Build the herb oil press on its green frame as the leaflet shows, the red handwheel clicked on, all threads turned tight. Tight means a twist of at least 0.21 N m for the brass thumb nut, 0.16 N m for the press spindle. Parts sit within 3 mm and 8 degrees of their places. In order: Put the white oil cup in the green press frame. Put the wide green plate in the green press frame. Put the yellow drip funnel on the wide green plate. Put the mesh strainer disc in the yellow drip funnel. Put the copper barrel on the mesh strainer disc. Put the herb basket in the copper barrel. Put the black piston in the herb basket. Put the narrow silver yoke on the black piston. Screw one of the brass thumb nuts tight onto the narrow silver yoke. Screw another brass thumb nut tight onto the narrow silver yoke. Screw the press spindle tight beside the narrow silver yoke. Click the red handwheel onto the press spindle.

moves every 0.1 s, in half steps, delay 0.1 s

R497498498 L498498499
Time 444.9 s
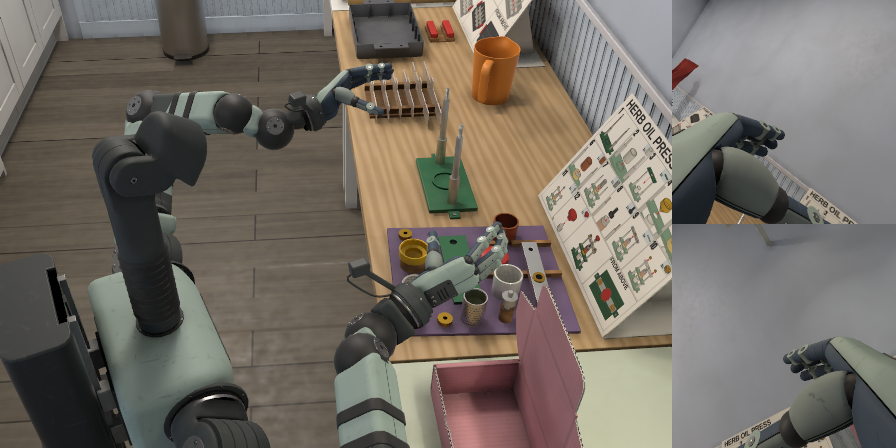C541 R545671439534490594584458466080t513490603i518589604m503590605r489590602e513684335 L520661523598498481482532407080t513510603i518411604m503411605r489410602e411684540

R497496498 L498496499
R498488499e502492501 L497490498e502490501
R497478501e502482501 L497480498e502480501
R496470500e502470501 L498470499e502470501
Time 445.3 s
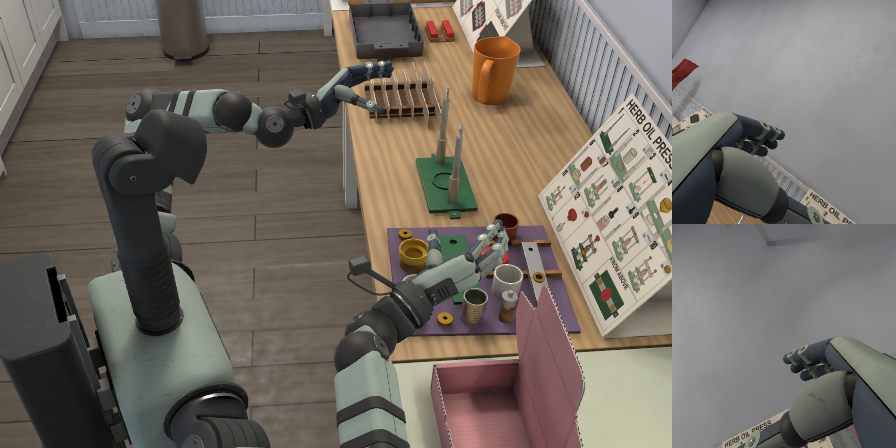C541 R546668439534490594584458466080t513490603i518589604m503590605r489590602e513681335 L520659523598498481482532407080t513510603i518411604m503411605r489410602e411681540

R496464500e502462501 L498462499e502462501
R497454498e500454500 L497454498e503456499
R497448498e498450503 L497448498e501452498
R497442498e497448505 L499444497e502450497
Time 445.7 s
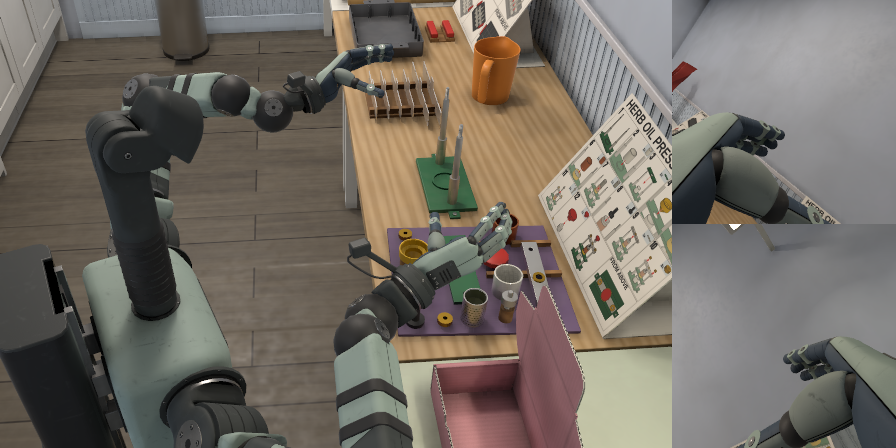C541 R545659439534490594584458466080t513490603i518589604m503590605r489590602e513672335 L520649523598498481482532407080t513510603i518411604m503411605r489410602e411672540

R498448499e498452503 L499450497e504454498
R498456499e499458502 L498456499e502460501
R498460499e502460501 L497460501e500462500
R496458500e502460501 L498458499e500460500
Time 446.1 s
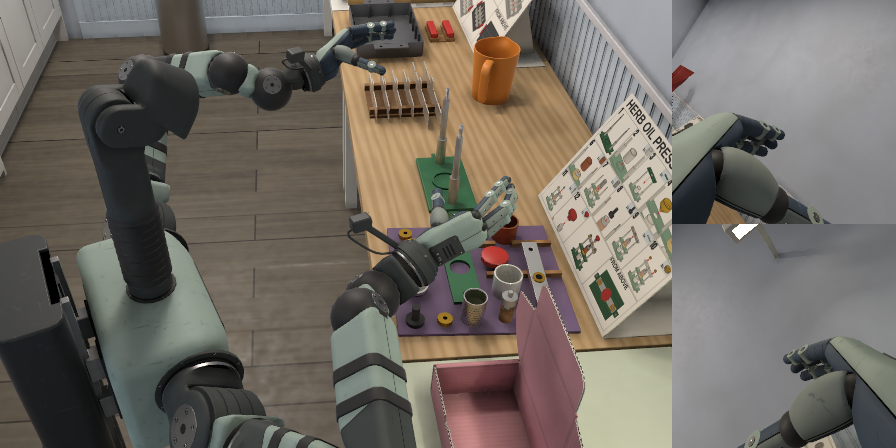C541 R546649439534490594584458466080t513490603i518589604m503590605r489590602e512662335 L520639523598498481482532407080t513510603i518411604m503411605r489410602e411663540

R496460500e502460501 L497458498e502460501
R497458498e502460501 L497458498e502460501
R498460499e502460501 L497460498e500460500
R498462499e502462501 L498460499e500460500
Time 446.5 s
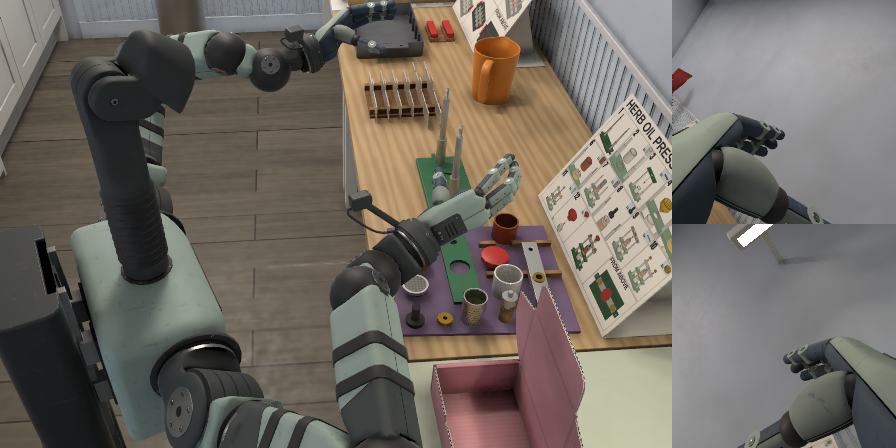C541 R545640439534490594584458466080t513490603i518589604m503590605r489590602e512653335 L520631523598498481482532407080t513510603i518411604m503411605r489410602e411654540

R497458498e502460501 L498458499e502460501
R497454498e502458501 L497456498e502458501
R496454500e502456501 L497454498e502456501
R496456500e502456501 L497454498e502456501
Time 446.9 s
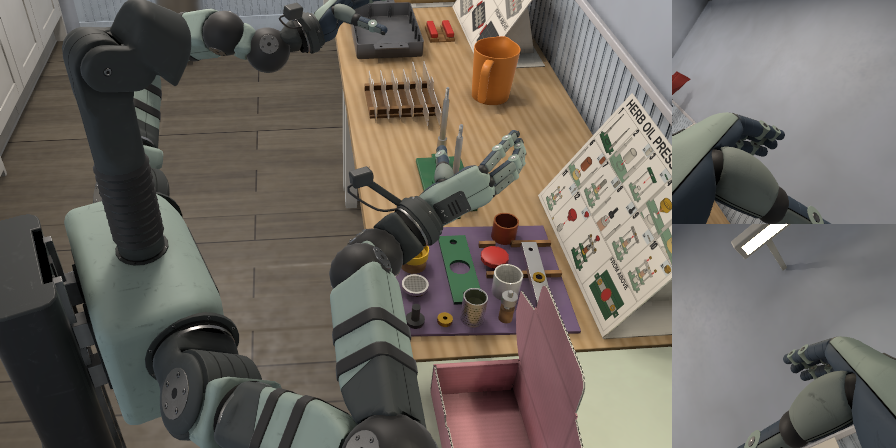C541 R545631439534490594584458466080t513490603i518589604m503590605r489590602e512644335 L520621523598498481482532407080t513510603i518411604m503411605r489410602e411645540

R497454498e500456500 L498454499e501456498
R498456499e500458500 L498458499e501458498
R498460499e502460501 L498460499e502460501
R497458498e502458501 L497458498e502458501
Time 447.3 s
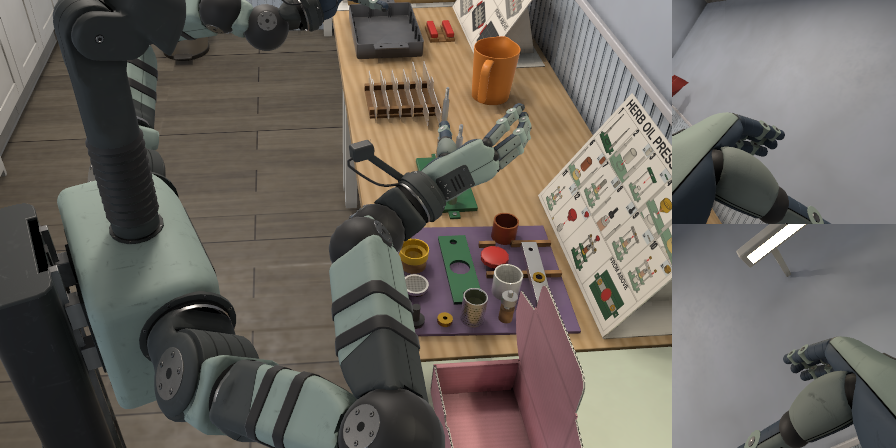C541 R546621439534490594584458466080t513490603i518589604m503590605r489590602e512635335 L520612523598498481482532407080t513510603i518411604m503411605r489410602e411635540

R496456500e502458501 L497456498e502456501
R496454500e502456501 L498454496e503456499
R497456498e502458501 L498458499e502458501
R497464498e504464498 L498464499e501462503
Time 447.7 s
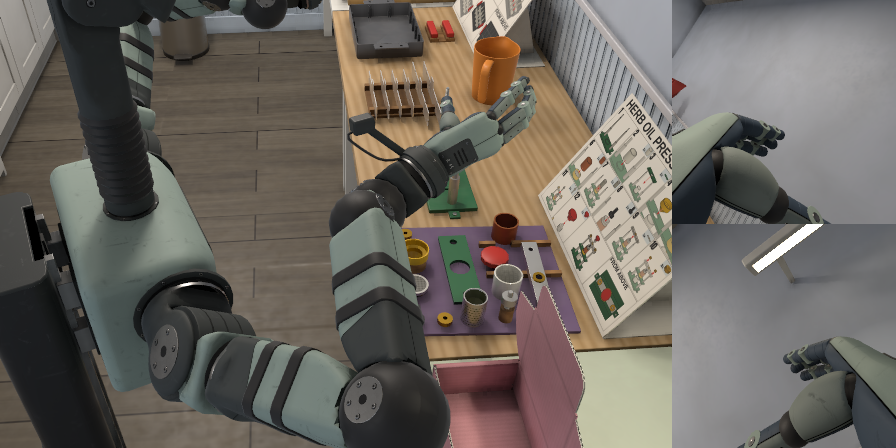C541 R545612439534490594584458466080t513490603i518589604m503590605r489590602e512625335 L520603523598498481482532407080t513510603i518411604m503411605r489410602e411626540

R497474498e506474499 L497474498e501470503
R498484499e503484499 L498484496e502482501
Re502494501 Le503494499
L498496499
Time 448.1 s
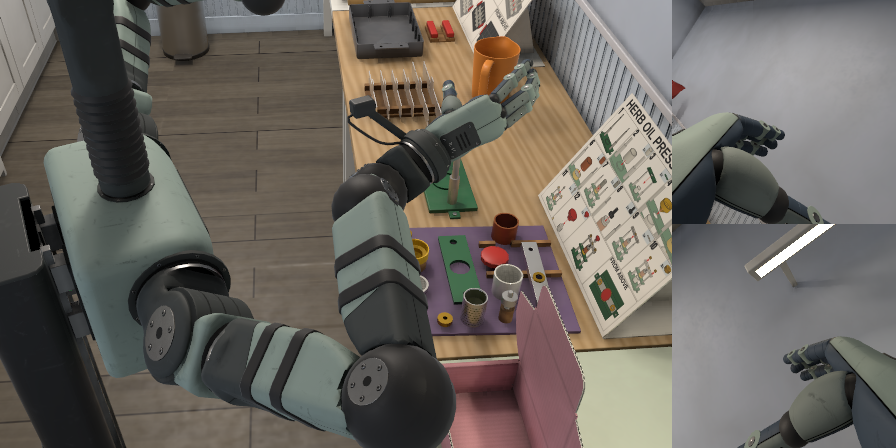C541 R546609439534490594584458465080t513490603i518589604m503590605r489590602e513622335 L520599523598498481482532407080t513510603i518411604m503411605r489410602e411622541

hold
hold
hold
B500502497
B499506488
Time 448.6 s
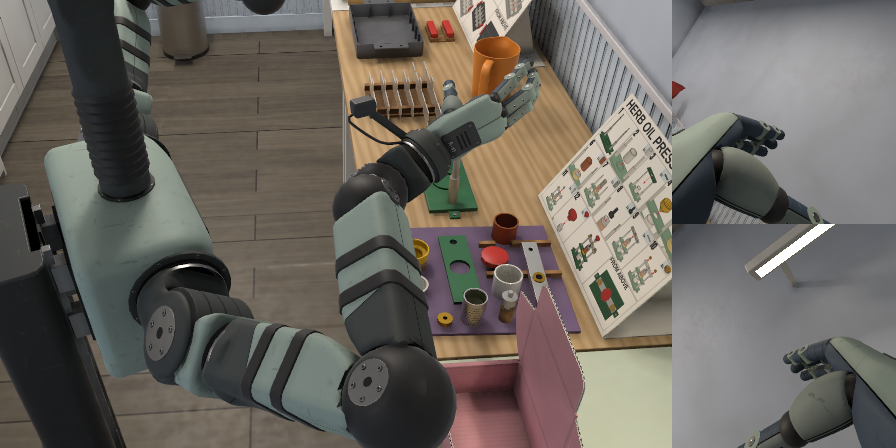C541 R546609439534490594584458465080t513490603i518589604m503590605r489590602e513622335 L520599523598498481482532407080t513510603i518411604m503411605r489410602e411622541

B498511475
B497517463
R492496502 B496523453
B496527443
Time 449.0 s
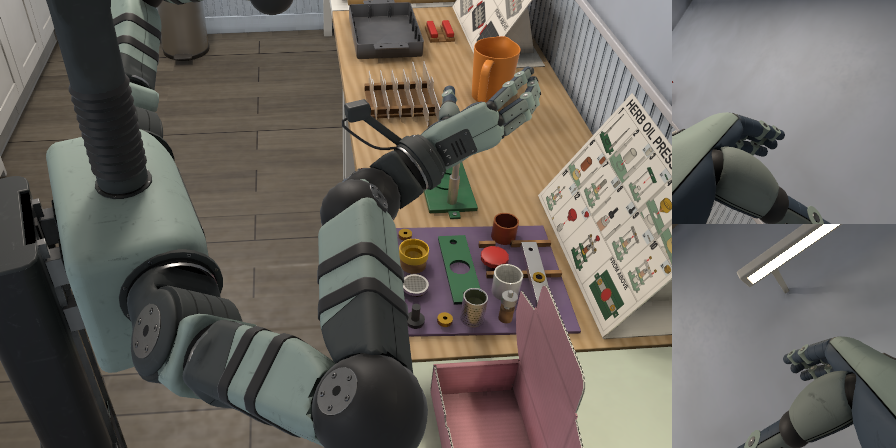C541 R544609433541490590581458458080t513490603i518589604m503590605r489590602e499622332 L526599519596498472474532409080t513510603i518411604m503411605r489410602e420622547

B496530435
B496533429
B495535426
B495537423
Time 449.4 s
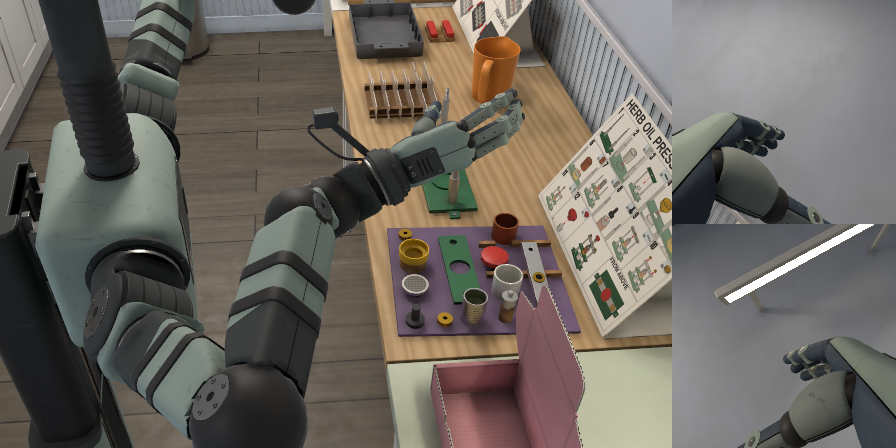C541 R537609421559490580571458443080t513490603i518589604m503590605r489590602e473622330 L537599509589498454457532416080t513510603i518411604m503411605r489410602e439622557

B496537423
B496535425
B496533429
B496531435
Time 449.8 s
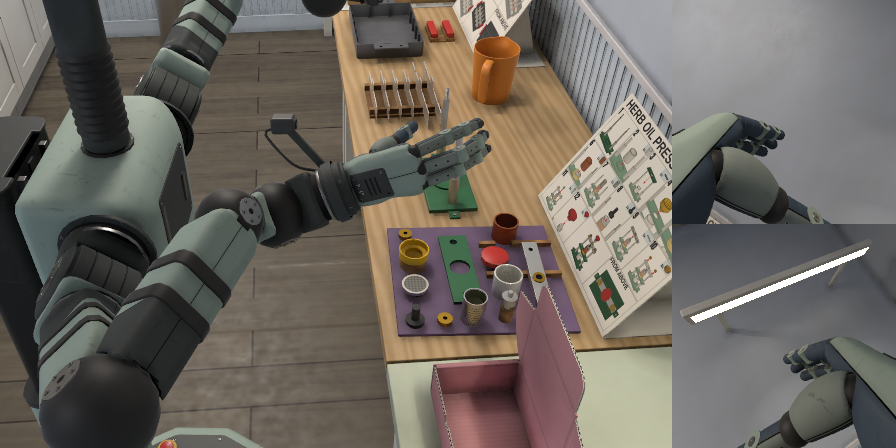C541 R527608409575490565556458429080t513490603i518589604m503590605r489590602e444622335 L546599495576498435439532428080t513510603i518411604m503411605r489410602e462622564

B496527443
B496522453
B497517463
B498512475
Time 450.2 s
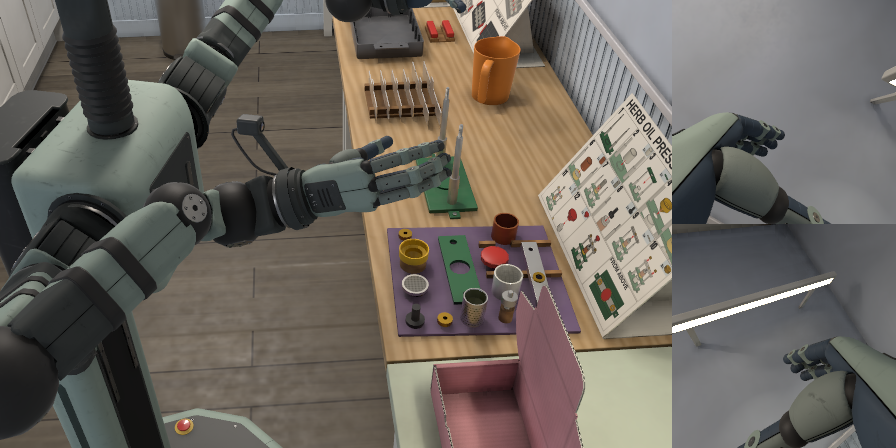C541 R518609402585490552544458421080t513490603i518589604m503590605r489590602e426622341 L551599483564498423428532439080t513510603i518411604m503411605r489410602e478622565

B499506487
hold
hold
hold
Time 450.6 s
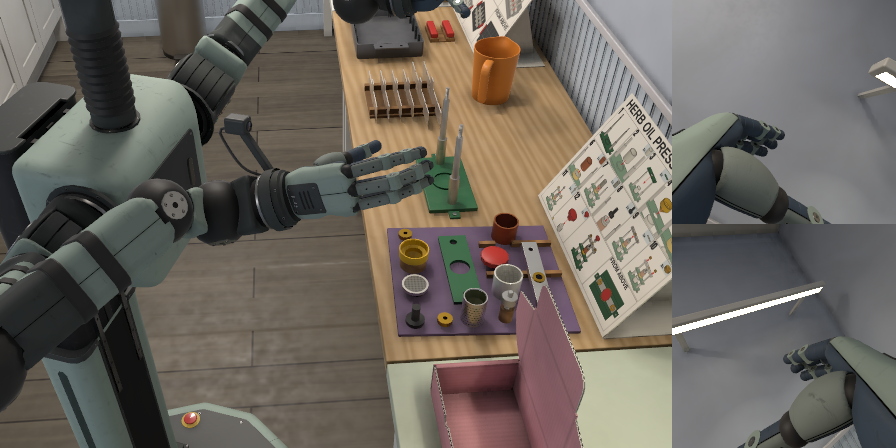C541 R516609400587490549541458419080t513490603i518589604m503590605r489590602e423622342 L552599481562498421426532441080t513510603i518411604m503411605r489410602e481622565

hold
hold
hold
hold
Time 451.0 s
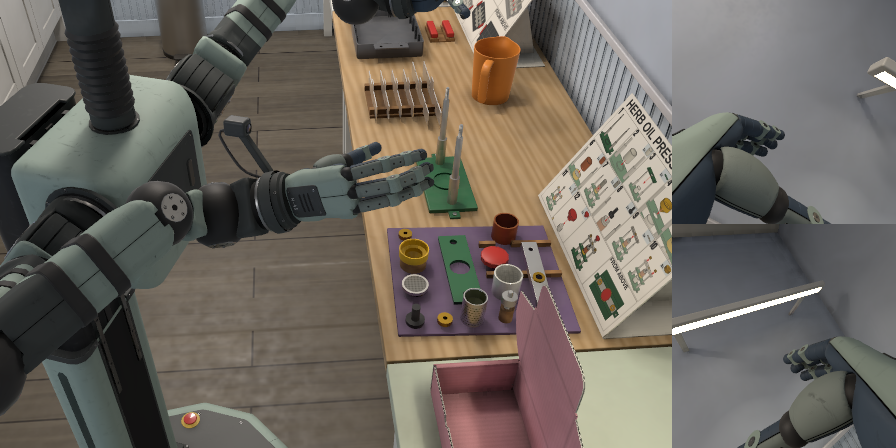C541 R516609400587490549541458419080t513490603i518589604m503590605r489590602e423622342 L552599480562498421426532441080t513510603i518411604m503411605r489410602e480622565

hold
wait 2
Li501500500r500509501
Lm501500500r500536496
Li502500500m502500500r502554473
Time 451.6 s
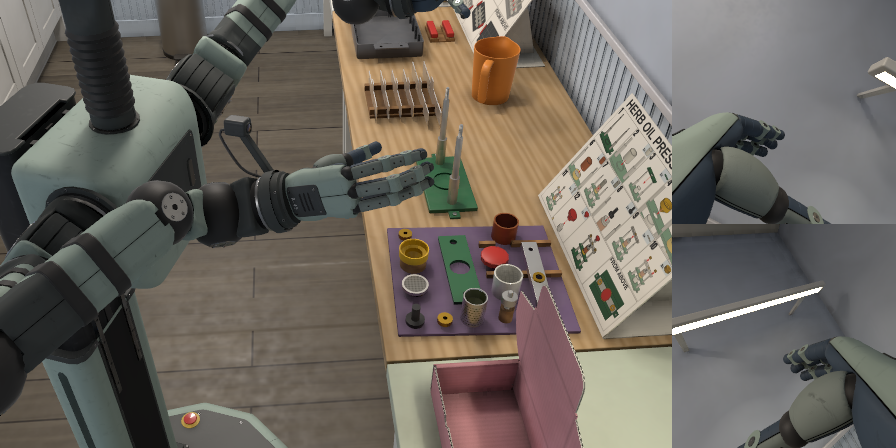C541 R516609400587490549541458419080t513490603i518589604m503590605r489590602e423622342 L552599480562498421426532441080t513510603i518411604m503411605r489415603e480622565

Lr502545457
Lr502522461
hold
hold
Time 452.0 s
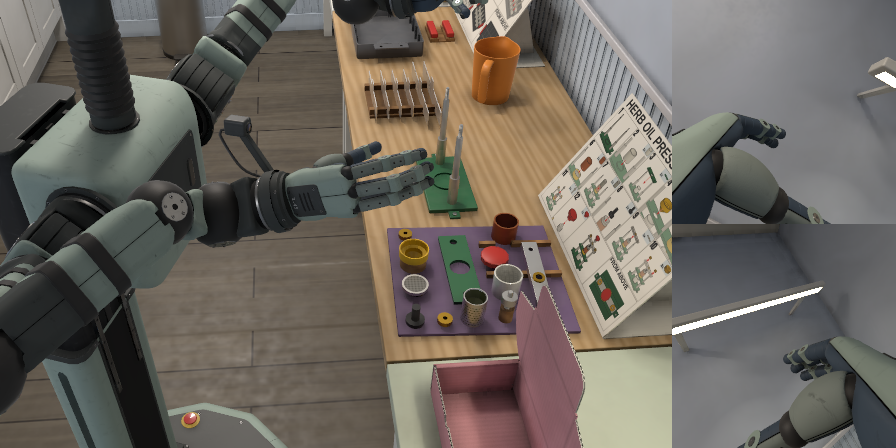C541 R516609400587490549541458419080t513490603i518589604m503590605r489590602e423622342 L552599480562498421426532441080t513510603i520411604m505411605r491467562e480622565

Lr500499496
L498504499
L509524494503500507500
L525558490506498518500
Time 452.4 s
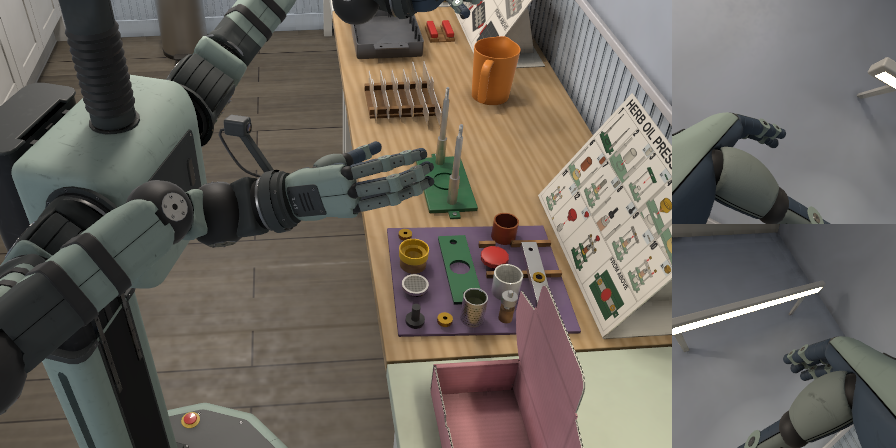C541 R516609400587490549541458419080t513490603i518589604m503590605r489590602e423622342 L552600480562499421426532441080t513511603i520411604m505411605r491466556e481622565

L540596485506496528500e515484479
L548632487510494537500e518480471
L549660500514490542500e524482465
L545680519516484546500e527482460
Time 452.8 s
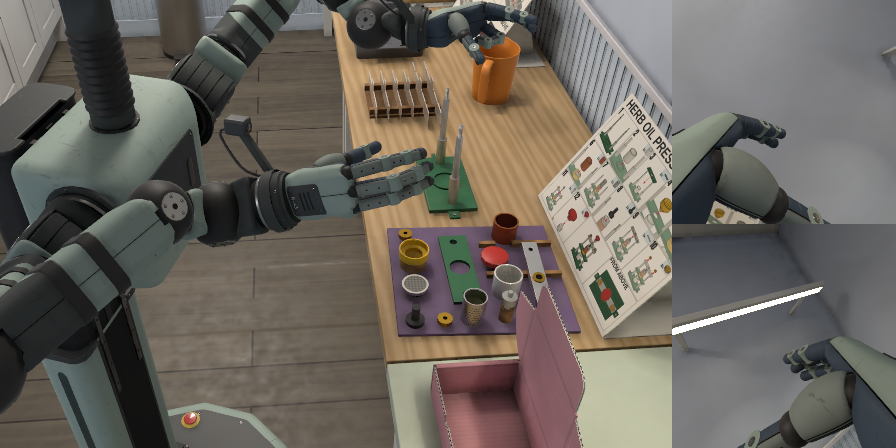C541 R516609400587490549541458419080t513490603i518589604m503590605r489590602e423622342 L562625478562518424422518440080t513511603i520411604m505411605r491466556e485619559

L533684537516480546500e528480456
L522676556518476542500e528482456
L511656573519472538500e528486456
L501630578519472531500e523488460
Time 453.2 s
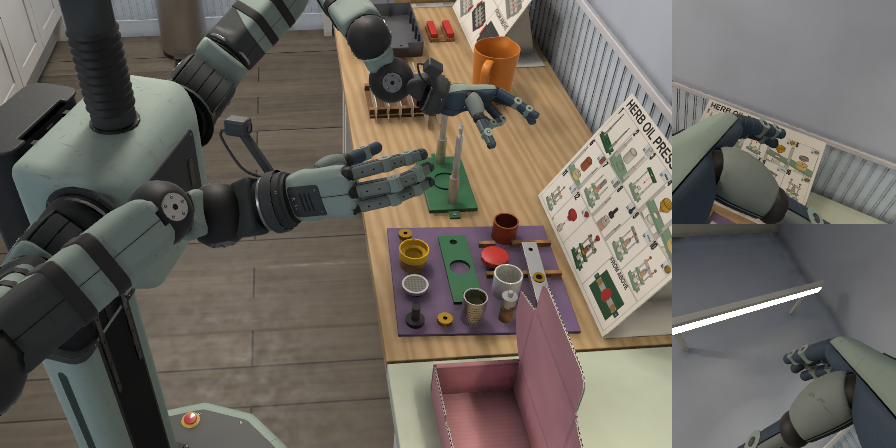C541 R516609400587490549541458419080t513490603i518589604m503590605r489590602e423621342 L569665488563548438429502430080t513511603i520411604m505411605r491466556e491615550

L494600574516476524500e517490466
L492568561513482517500e511492474
L493536541508488510500e509496482
L496514518
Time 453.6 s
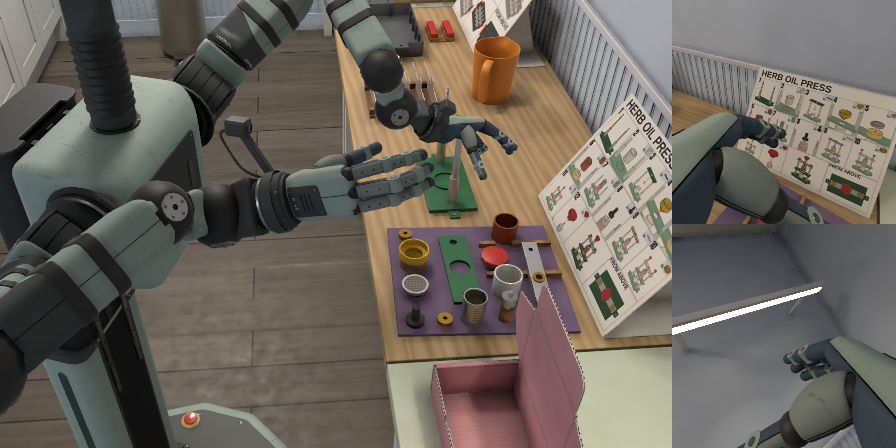C541 R516609400587490549541458419080t513490603i518589604m503590605r489590602e423621342 L568685503562563454441500419080t513511603i520411604m505411605r491466556e493614545

L498502503502498501500
hold
hold
hold
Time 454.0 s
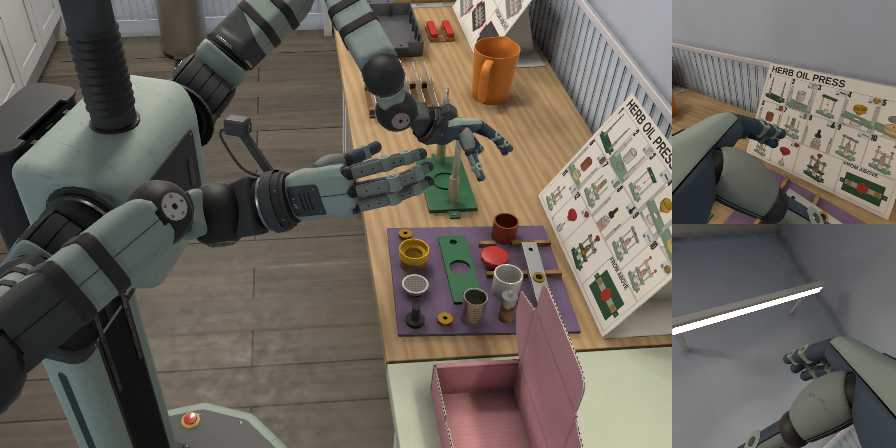C541 R516609400587490549541458419080t513490603i518589604m503590605r489590602e423621342 L568686504562564456442500418080t513511603i520411604m505411605r491466556e493613545

hold
hold
L494498501
hold
hold
